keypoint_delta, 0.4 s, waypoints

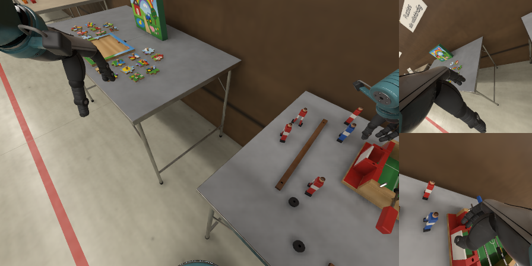R 552 445 352, 0 100 -1, 100 0 4, 33, tips 15 23 124, 21 71 125, 4 71 125. L -214 236 305, 0 100 -3, -8 -3 -100, 96, tips 15 12 123, 21 -106 124, 4 -106 125. Base. Camera 555, 0 77 63, 100 0 0

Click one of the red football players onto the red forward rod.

R420498581511499483490499526t500500500i500500500m500500500 L500500500
